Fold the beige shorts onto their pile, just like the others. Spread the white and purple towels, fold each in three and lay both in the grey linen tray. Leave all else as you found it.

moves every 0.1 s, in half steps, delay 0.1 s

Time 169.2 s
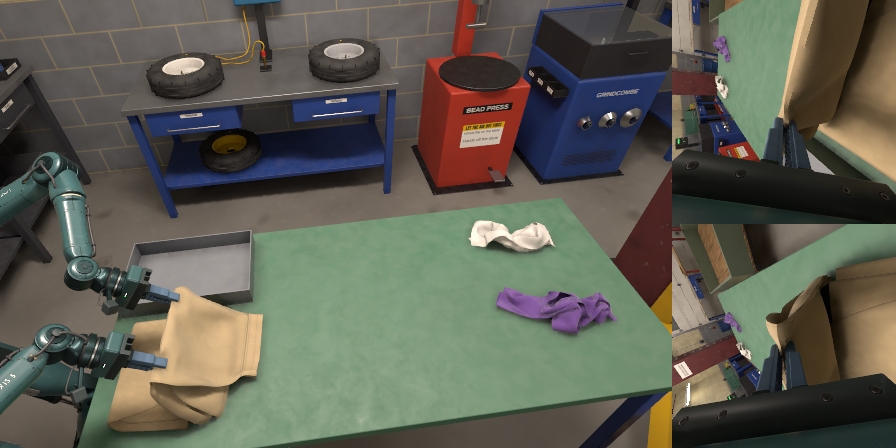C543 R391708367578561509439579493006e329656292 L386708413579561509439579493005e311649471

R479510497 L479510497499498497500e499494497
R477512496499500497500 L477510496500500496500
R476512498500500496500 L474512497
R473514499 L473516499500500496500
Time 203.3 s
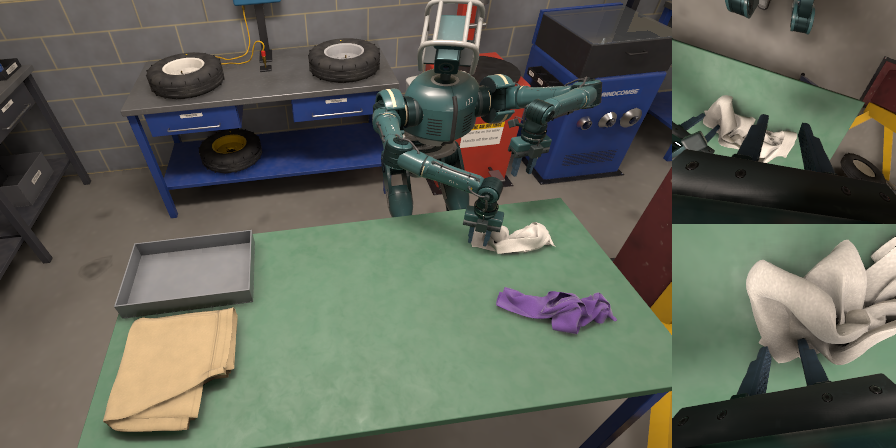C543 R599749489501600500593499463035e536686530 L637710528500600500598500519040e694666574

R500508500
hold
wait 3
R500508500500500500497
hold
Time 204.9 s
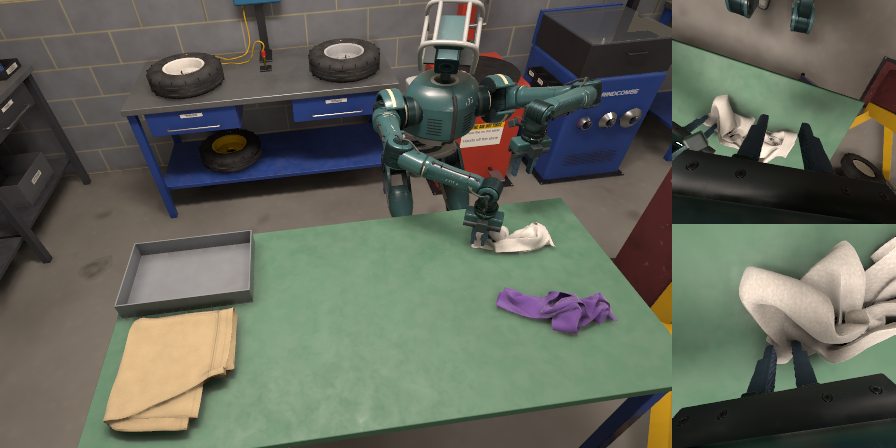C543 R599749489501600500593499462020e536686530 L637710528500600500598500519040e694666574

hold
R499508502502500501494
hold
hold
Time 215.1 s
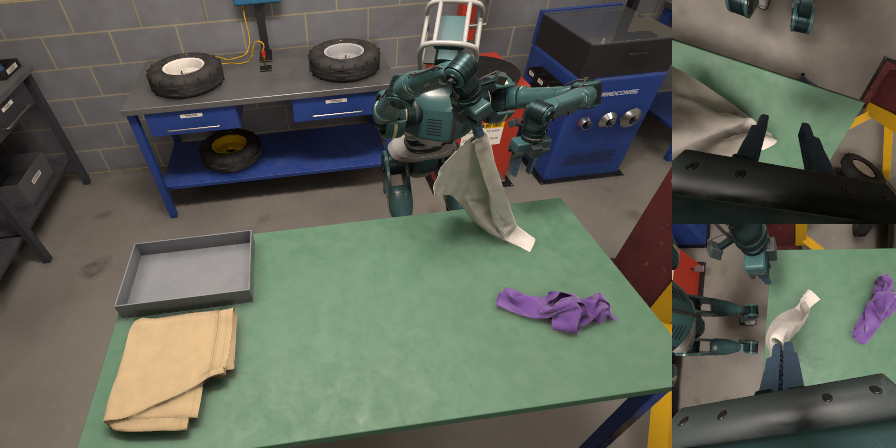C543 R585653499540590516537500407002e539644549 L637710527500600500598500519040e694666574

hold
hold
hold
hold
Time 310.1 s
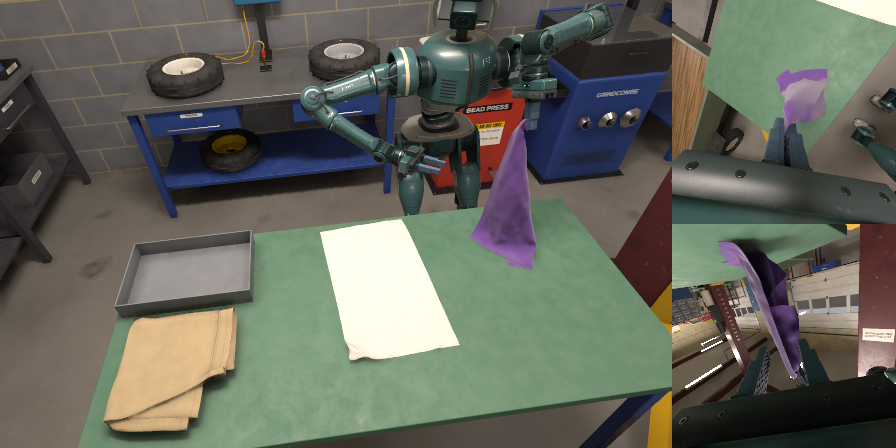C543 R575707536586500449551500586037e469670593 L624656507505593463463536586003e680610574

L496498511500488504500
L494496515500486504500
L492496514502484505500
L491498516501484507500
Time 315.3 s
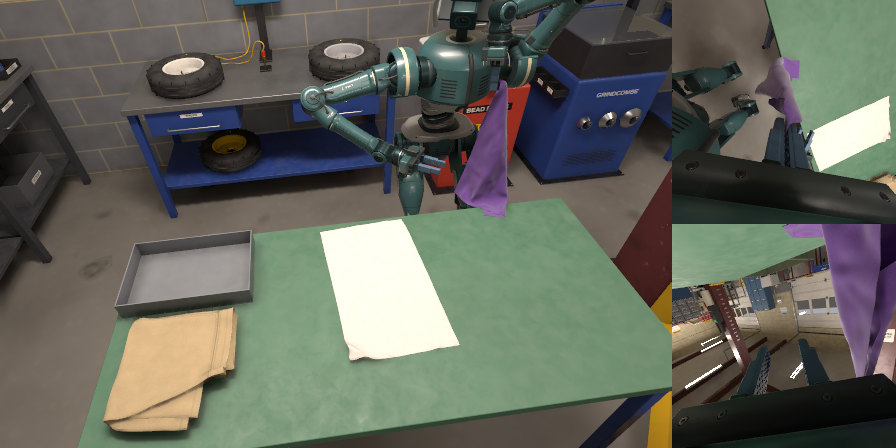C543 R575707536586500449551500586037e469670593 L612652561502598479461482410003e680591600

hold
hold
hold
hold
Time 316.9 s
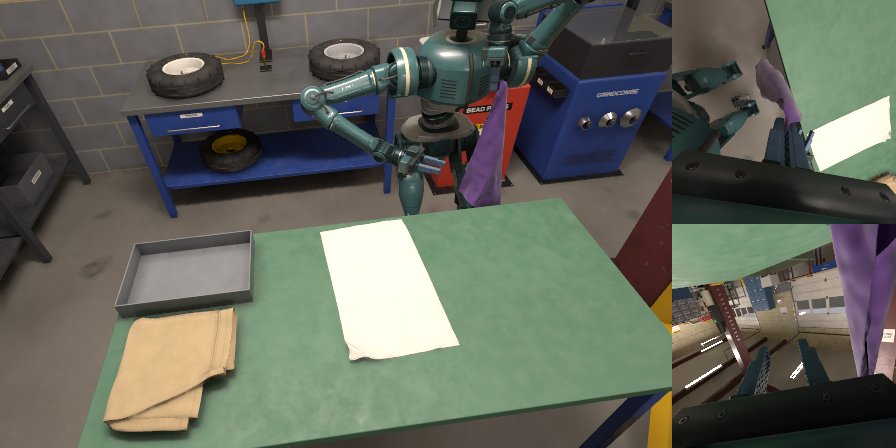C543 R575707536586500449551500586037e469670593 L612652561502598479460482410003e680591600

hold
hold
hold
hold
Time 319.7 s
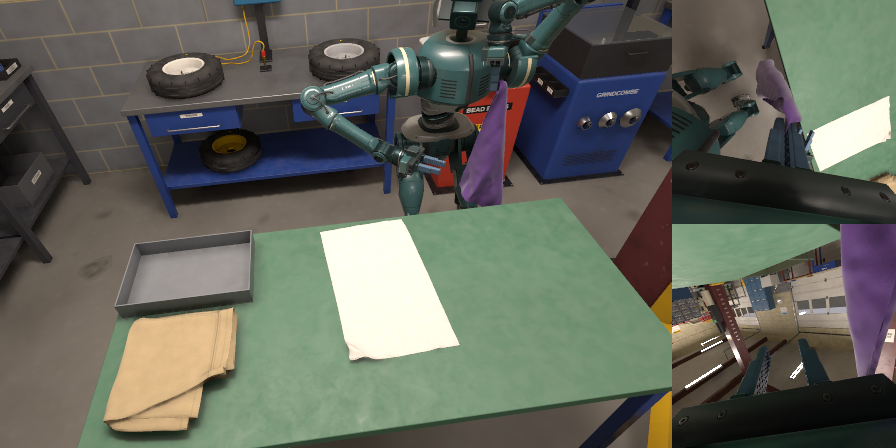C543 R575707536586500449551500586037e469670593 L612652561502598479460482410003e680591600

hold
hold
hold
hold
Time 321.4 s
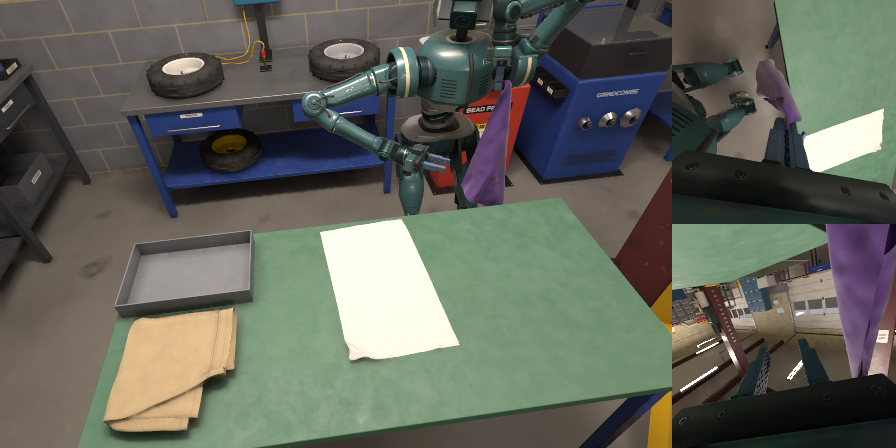C543 R581708540587500451549500587035e470675592 L616652561502598480471481406003e683591602

R524504518 L518500501501486503500
R526502519500496500500 L520500502501484503500
R528502520500496500500 L520498502501484503500
R528502520500496500500 L520498502501484503500
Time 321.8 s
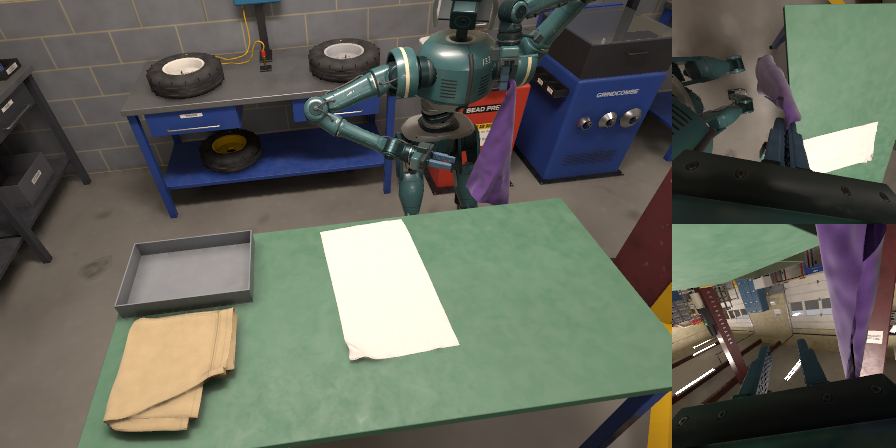C543 R585708544588500453547500588034e471680591 L620652561503598481481482404003e685592604

R530502521500496500497 L521500500501482503500
R530502521500496500500 L522500501501482503500
R530504521500494500500 L522500501501482503500
R530504521 L520500502501482503500
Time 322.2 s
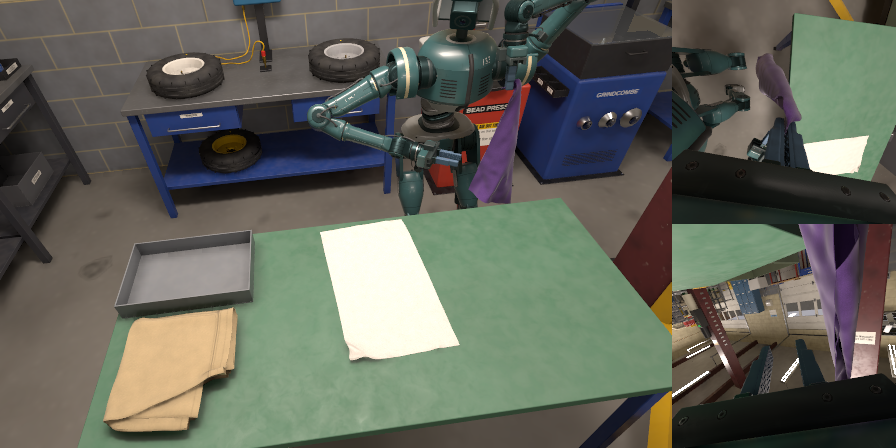C543 R593709549590500456544500590031e473686590 L625652561503598482496482402003e689592607

R529504523502496501500 L520500502501482503500
R530502524502494501500 L521500500501482503500
R531502522 L522500501501482503500
R531502519500496500497 L521500500501484503500
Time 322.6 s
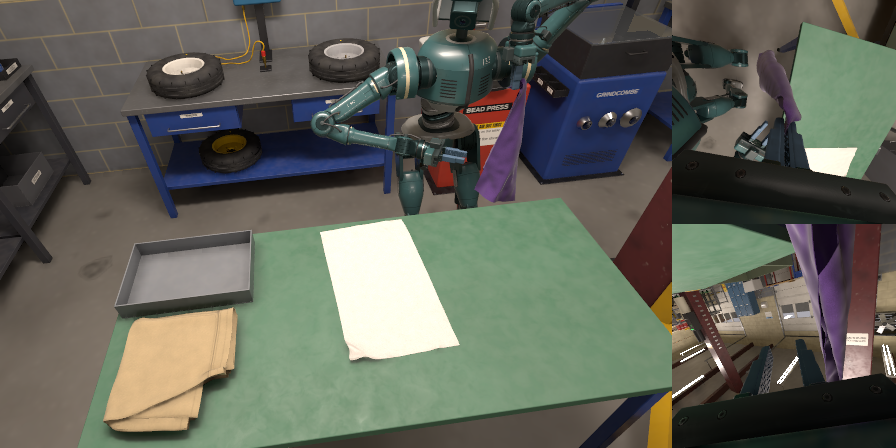C543 R599709554592500460540500592031e477692589 L629652562503599483510483402003e691593609

R528504520500496500500 L520498502501484503500
R528504520500496500500 L520498502501482503500e518510505
R528502520500496500500 L521500500501484503500
R526502519500496500500 L521500500501484503500
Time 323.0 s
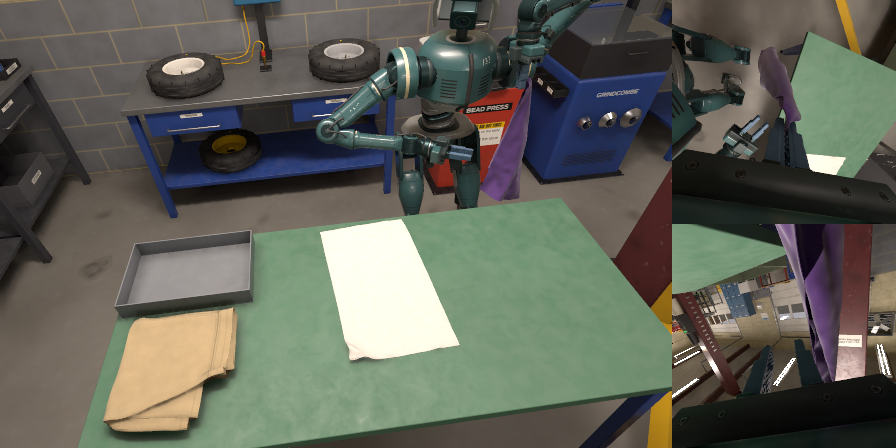C543 R606710558593500463537500593028e481699587 L634652562503599484522484404003e695594611

R524502518500496500500e520514481 L518500501501484503500
R524504518500496500497 L515500502501486503500
R524504515500496500500 L516500500501486503500
R522502514500496500500 L515498502501486503500
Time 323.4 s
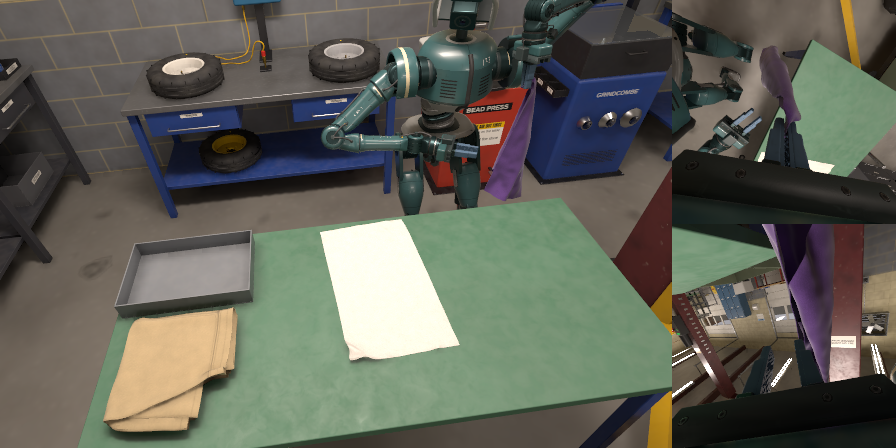C543 R611710562594500466534500594025e485703584 L638652562502599485533485407003e698596613

R521500516500496500500 L515498502501488503500
R517502514 L513500501502490501500e513508501
R517502511500498500500 L512500500500490500500
R515502510500498500500 L509500500500492500500
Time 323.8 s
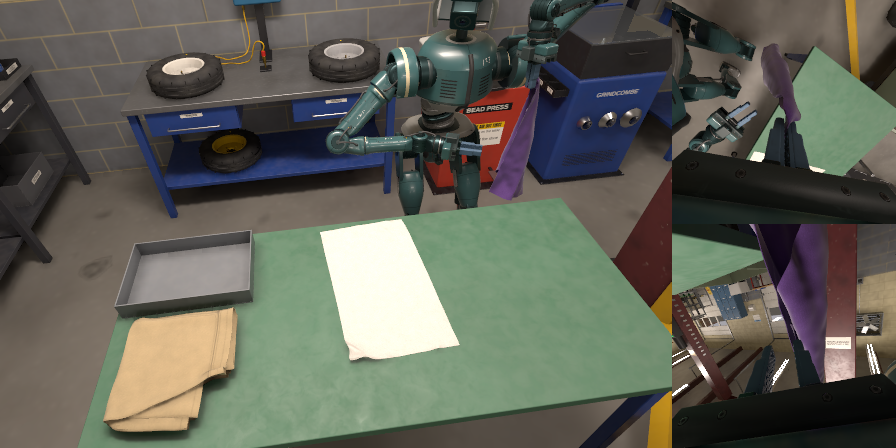C543 R616711566595500468532500595025e489706582 L641652562502599486542487410003e700597614

R508500507
L502500501500498500500
hold
hold
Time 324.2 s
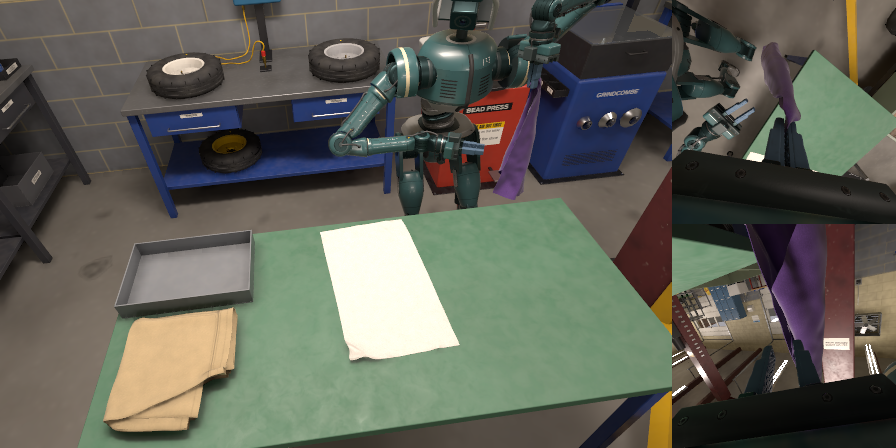C543 R618711567595500469531500595025e490707581 L642652562503599486545487412003e701597615

hold
hold
hold
hold
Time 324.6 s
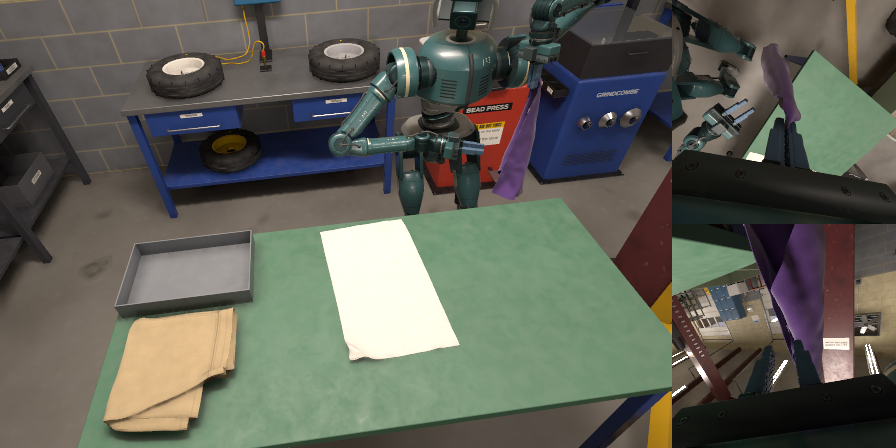C543 R618711567595500469531500595025e490707581 L642652562503599486545487412003e701597615

hold
hold
hold
hold
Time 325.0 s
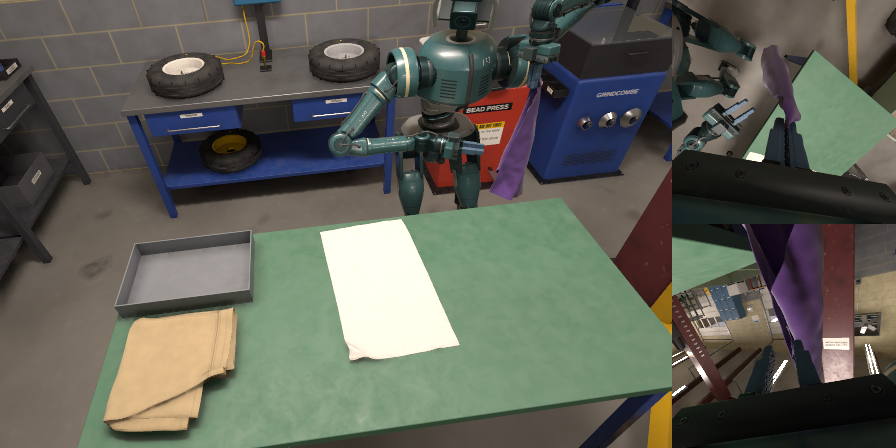C543 R618711567595500469531500595025e490707581 L642652562503599486545487412003e701597615

hold
hold
hold
hold
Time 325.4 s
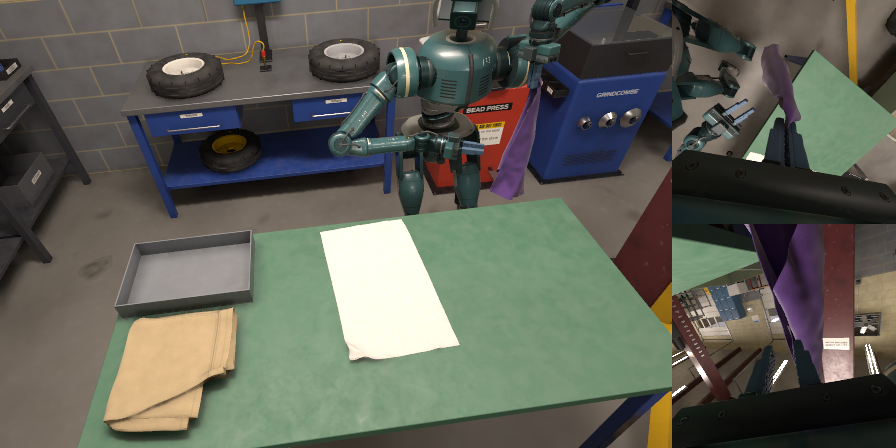C543 R618711567595500469531500595025e490707581 L642652562503599486545487412003e701597615

hold
hold
hold
hold
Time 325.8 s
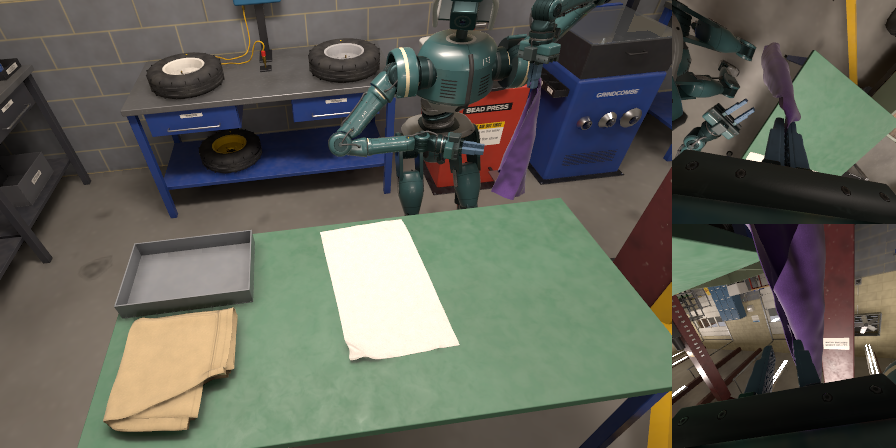C543 R618711567595500469531500595025e490707581 L642652562503599486545487412003e701597615

hold
hold
hold
hold
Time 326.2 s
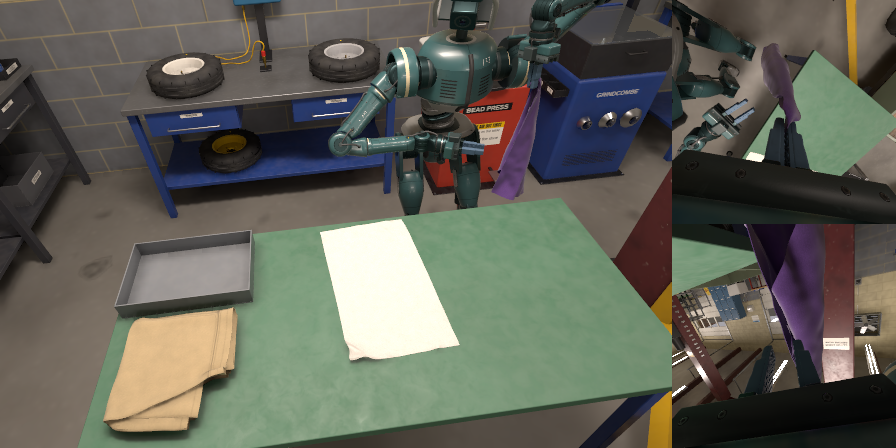C543 R618711567595500469531500595025e490707581 L642652562503599486545487412003e701597615

hold
hold
R500502500
R501512498
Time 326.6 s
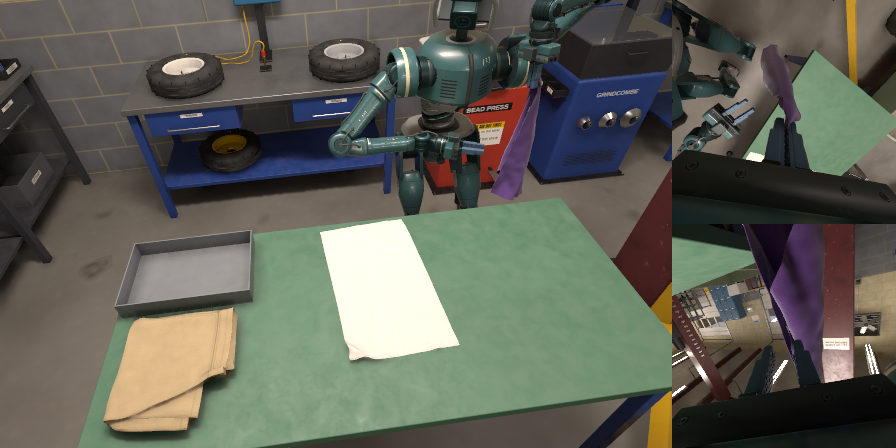C543 R618711567595500469531500595025e490707581 L642652562503599486545487412003e701597615

R500522496500498500503
R499530497
R499536497
R500538496500500500503e504512518
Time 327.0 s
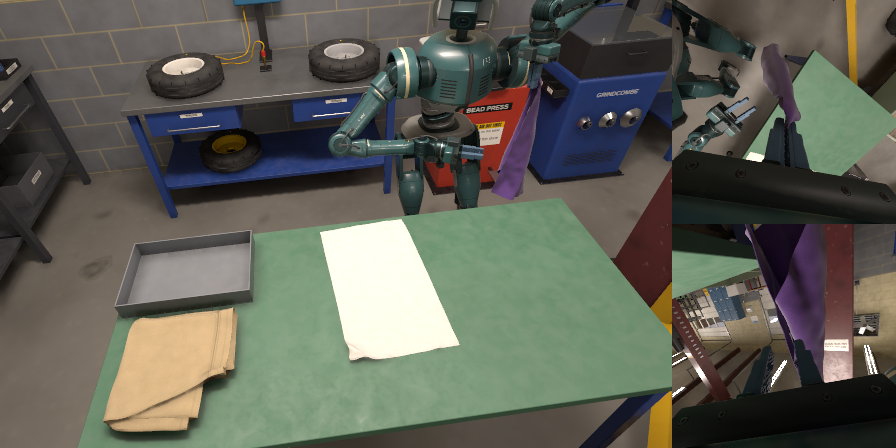C543 R618716567595499470530500595028e490709584 L642652562503599486545487412003e701597615

R499540493500500500505e503512515
R499542493e505514516
R501546494501498503503e506512510
R502546492
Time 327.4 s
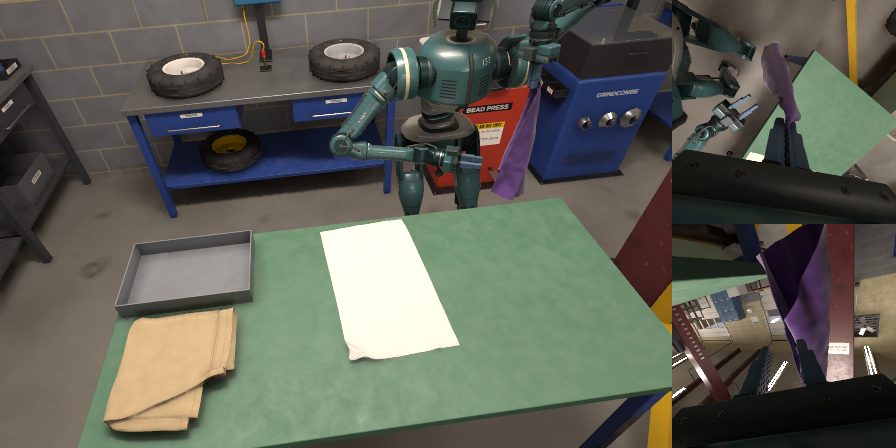C543 R618725565595500470530500595036e491712588 L642652562503599486545487412003e701597615

R501544489500498500503
R501544489
R503546490
R505546491
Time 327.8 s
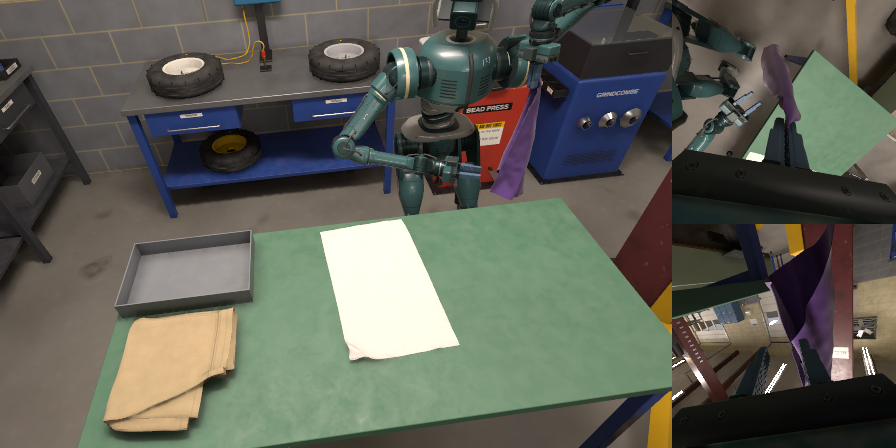C543 R618734563596500471529500596039e493713585 L642652562503599486545487412003e701597615

R508546490
R515546490
R524544493
R529532493
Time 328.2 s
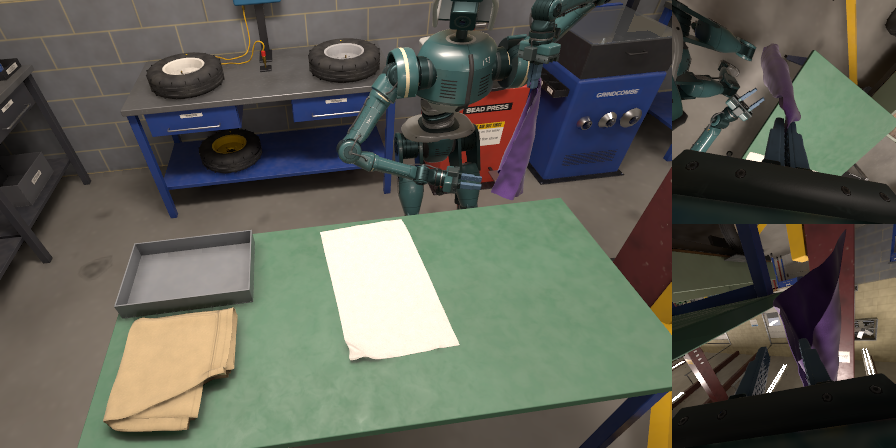C543 R621745561596500471529500596039e498715581 L642652562503599486545487412003e701597615

R532520492
R533510491
R534506489
R534502489
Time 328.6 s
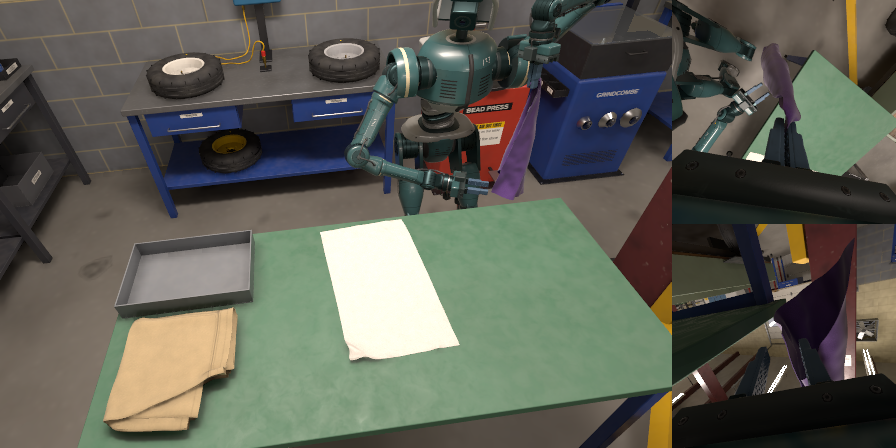C543 R627749559596500471529500596039e506719579 L642652562503599486545487412003e701597615

R534502489
R531500490
R527500492
R516500495
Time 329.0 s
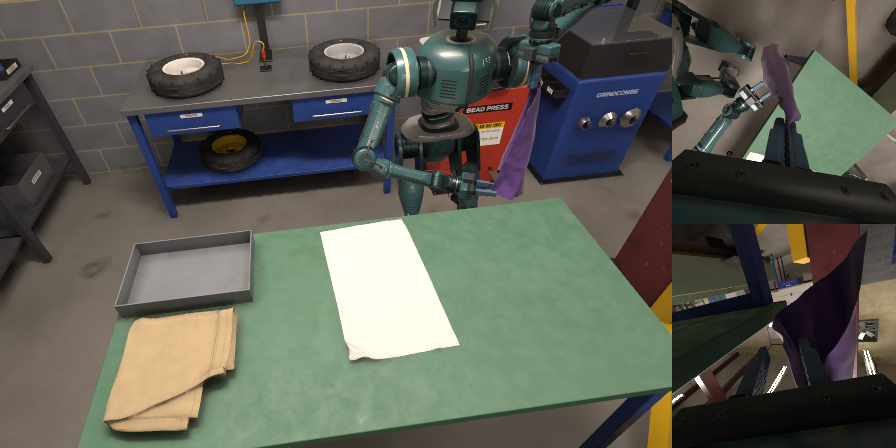C543 R635749557596500471529500596039e512722578 L642652562503599486545487412003e701597615

hold
hold
hold
R500500500500500500491
hold
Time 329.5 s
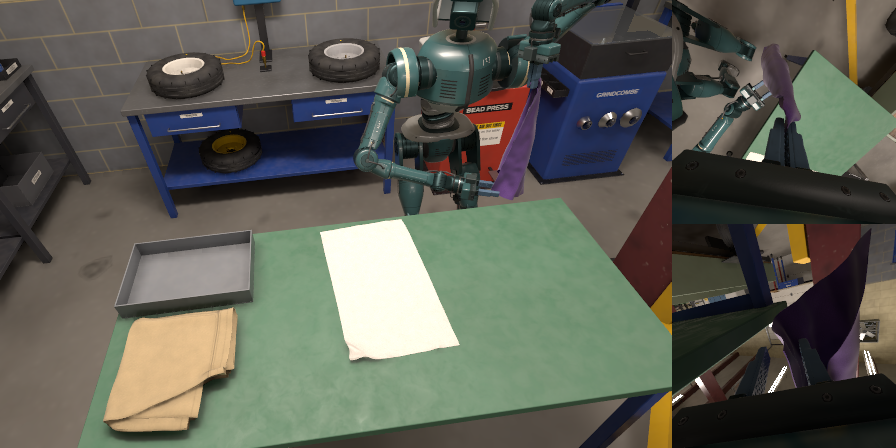C543 R637749557596500471529500596039e514723577 L642652562503599486545487412003e701597615

hold
hold
R500500500500500500490
hold
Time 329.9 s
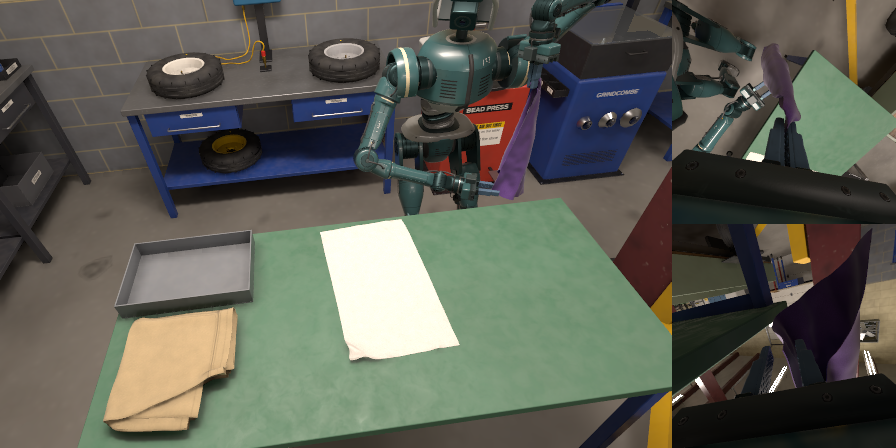C543 R637749557596500471529500596025e514723577 L642652562503599486545487412003e701597615

hold
hold
R500500500500500500490
hold
hold
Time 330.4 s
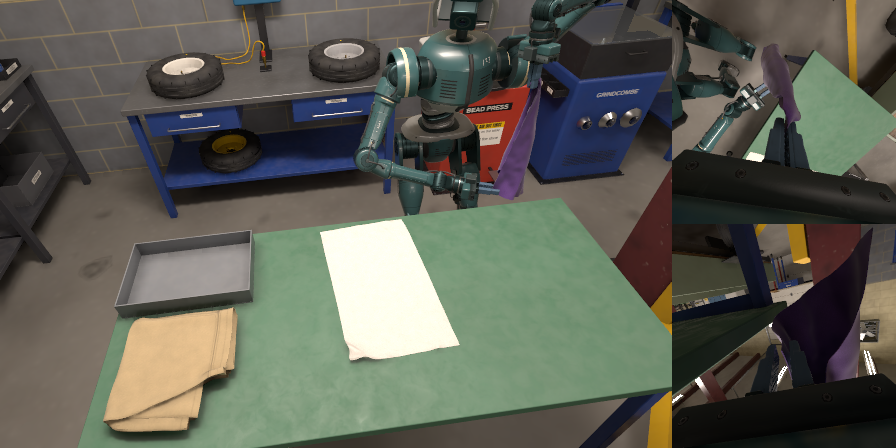C543 R637749557596500471529500596011e514723577 L642652562503599486545487412003e701597615

hold
R500500500500500500495
R500500500500500500495
hold
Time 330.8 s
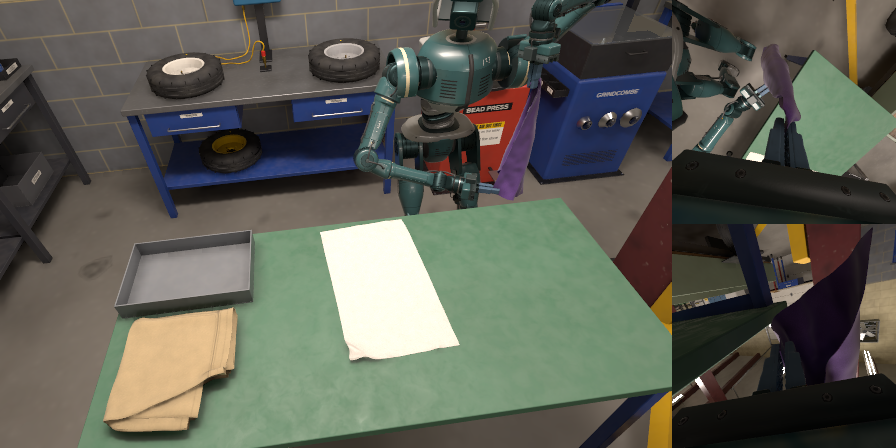C543 R637749557596500471529500596002e514723577 L642652562503599486545487412003e701597615

hold
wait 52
R491498500501498503500 L503500499499506502500
R484494500502498505500 L504502500499512502500
R482492499501498507500 L504504500499516502500
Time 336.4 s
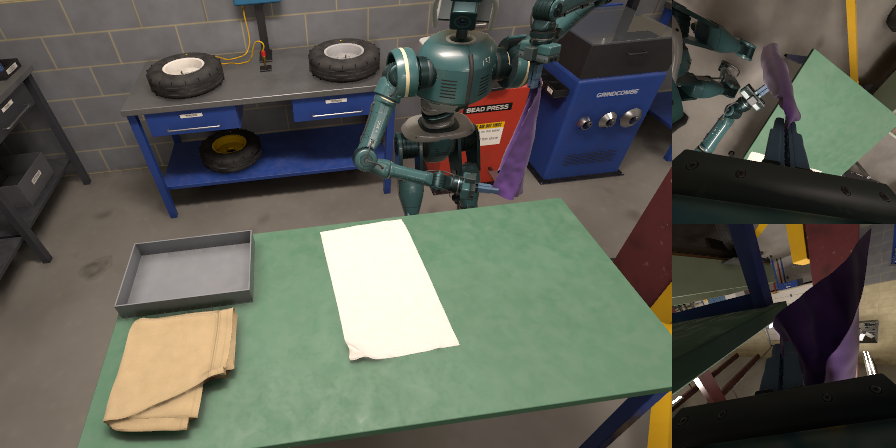C543 R636749557596501472528500596002e513722577 L642652562502599486544487411003e701598615

R480492498501498507500 L504504500500516500500
R480492496502496508500 L507504499500518500500e522520485
R479492497502496508500e475492516 L507504499499518502500
R479490497501498510500e475498525 L507506499499520502500
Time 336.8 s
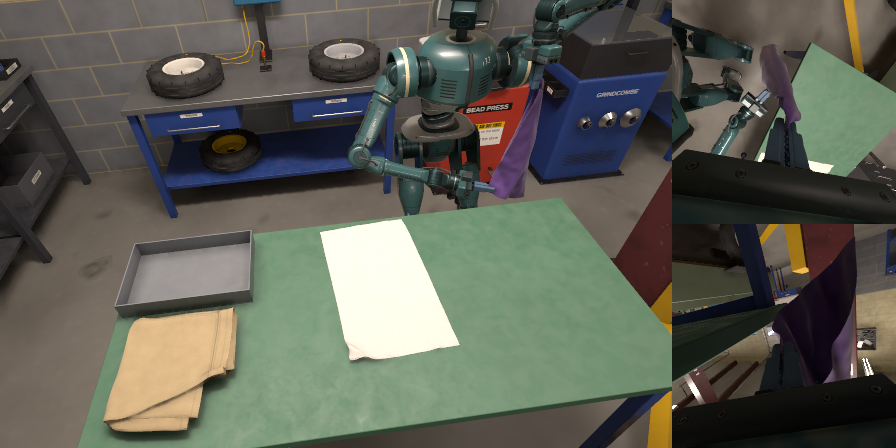C543 R631747556596508474526501597002e508720578 L644653562499599485531487406003e705601613

R475490500501496510500e475500529 L506504501500522500500
R476488498501496510500e478508545 L506504501500522500500
R476490498501496510500e488520576 L509506500497522501500
R474488502501496510500e492520576 L508506502497524501500
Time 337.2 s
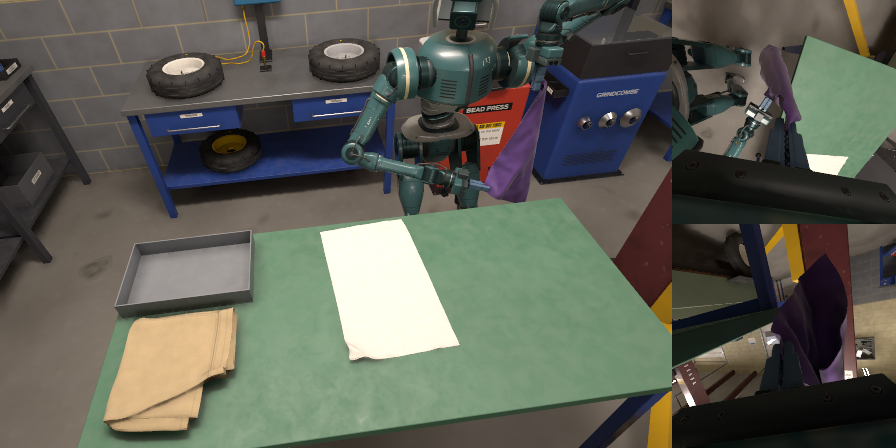C543 R626745556596515477523501597002e502720586 L645654562495599485515486402003e709605612

R471490498500496512500e489508549 L508506502499526502500
R471488495500496512500e485496524 L507506499500526500500
R472486496503496511500 L507508499500526500500
R471486498503496511500 L508508502497528501500
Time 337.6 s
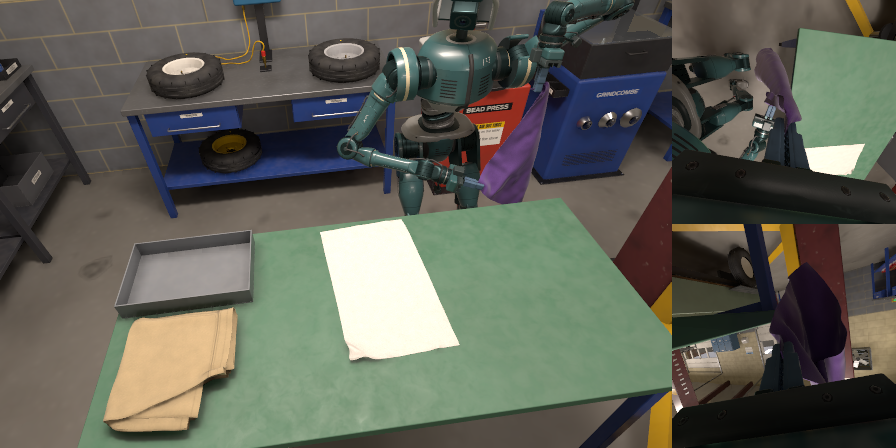C543 R620742555595523480520502598002e500722598 L647656562492599485496485401003e713609612

R471486498502496513500 L509506500497528501500
R471484498502496513500 L509506500499528502500
R471484498502494513500 L507508499499528502500
R471482498500494512500 L506510501499530502500
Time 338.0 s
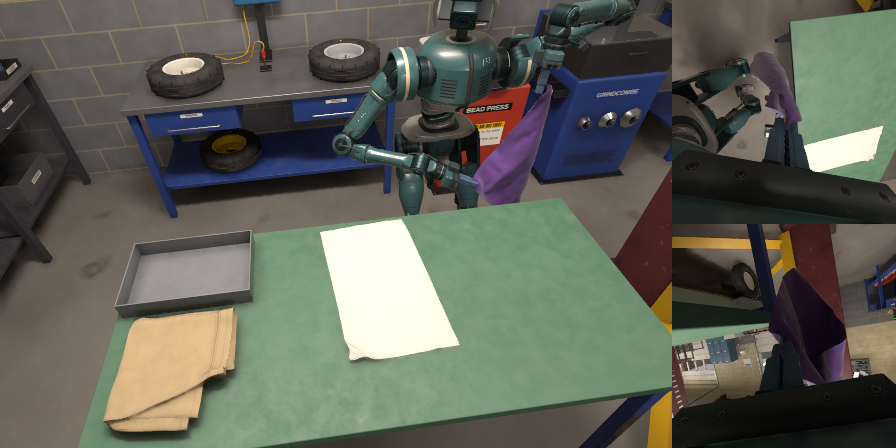C543 R613739555593533484516502599002e496719598 L649658562487598486475483405003e717613612

R471482498500494512500 L508508502497530501500
R471482498502494513500 L509508500497530501500
R473482499503494515500 L509508500499532502500
R474482497503496515500e480472478 L509510500499532502500
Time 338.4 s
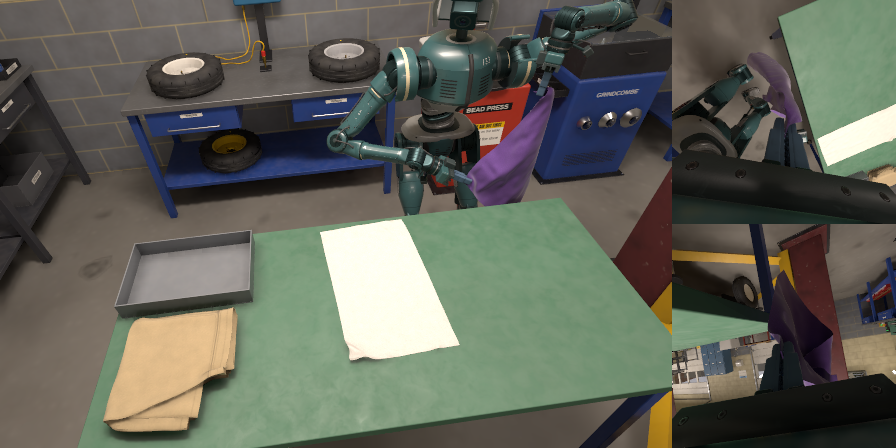C543 R607735554590542488512502599002e491714595 L650659563483598488454481413003e720618612

R471482498502496513500e478468479 L508510502497532501500
R471480498502494513500e481472480 L508510502497532501500
R473480499501494514500 L508510502499534502500
R474480497503494515500 L508510502499534502500
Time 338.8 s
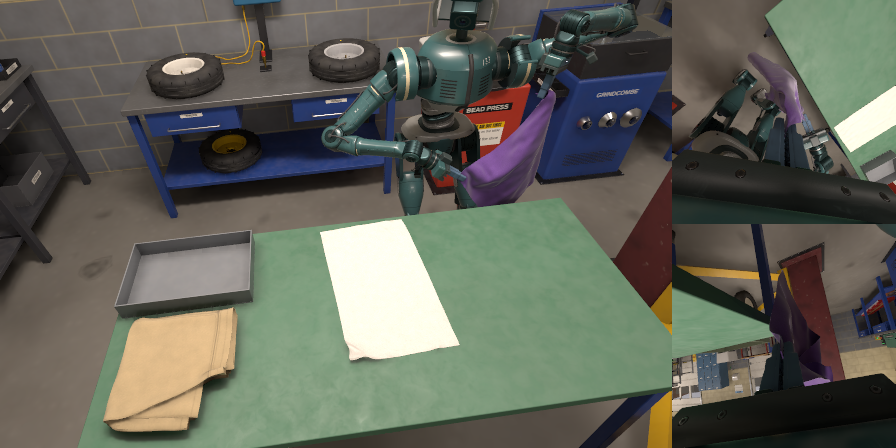C543 R600731554585552492508502600002e486708591 L652662563479597491435479427003e723623612

R474480497503494515500 L508510502499532502500
R476480498502494513500 L506510501497532501500
R475480500502494513500 L507510499497534501500
R478478499501494514500 L507510499496534500500e505508503
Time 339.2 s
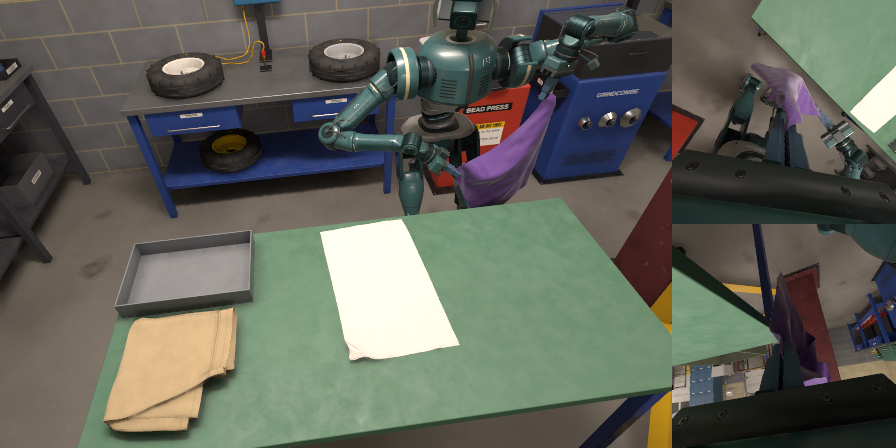C543 R595726553579561497503501600002e484703587 L654664563476597495419477447003e724627611

R479478497501496514500 L507512499493532501500
R479478497499496513500 L507510499490532501500
R477478496499498513500 L507510499490532501500
R477478496499498513500 L507512499488532500500
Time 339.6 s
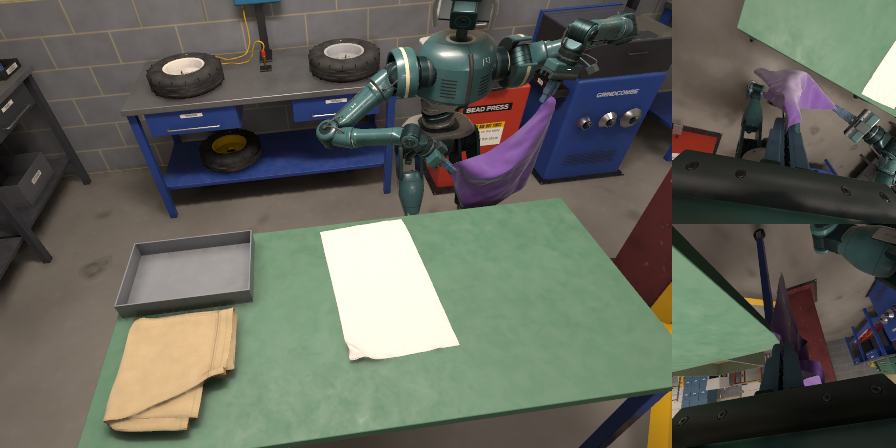C543 R590722553572569499500501600002e482698583 L655666563474596496408474470003e726630612

R478478499500496512500 L507512499488532500500
R480476498500496512500 L505512498487532502500
R479476497499498513500 L505512498487532502500
R479478497499498513500 L507512499488532500500
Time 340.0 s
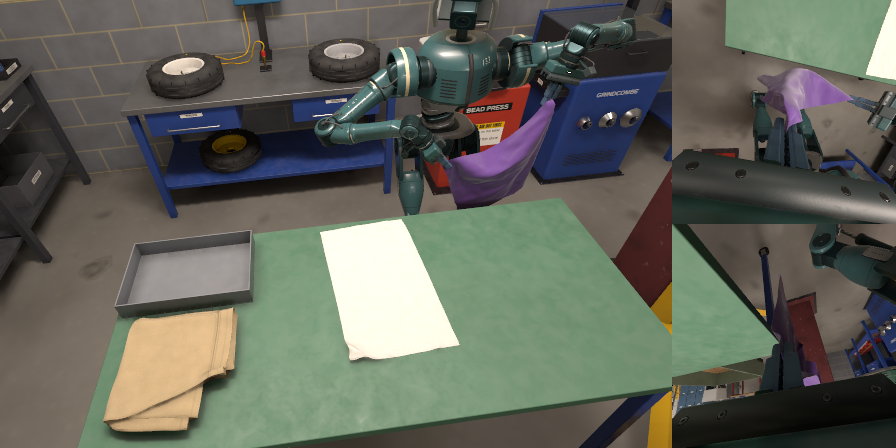C543 R585716552565576501498501600002e481694580 L657669563472596493404471495003e728634613

R480478498500498512500 L507512499490530501500
R480478498500496512500 L505512498490530501500
R481478497498496512500 L505512498488530500500
R481476497498498512500 L505512498488530500500
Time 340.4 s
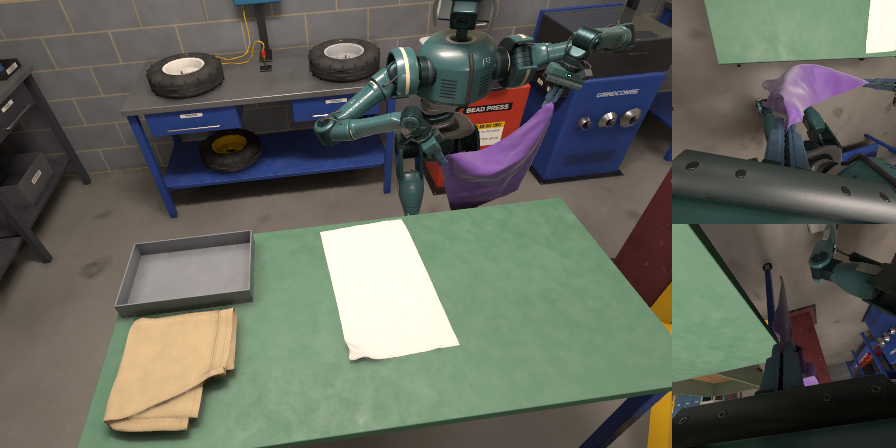C543 R580712552558582502496501600002e481690577 L658672563469595492406471520003e730638615

R482476499500498512500 L504512500490530501500
R485478498500498512500 L504512500490530501500
R485478498500498512500 L504512497488528500500e503508511
R483478498500498512500 L504512497488528500500e503506511
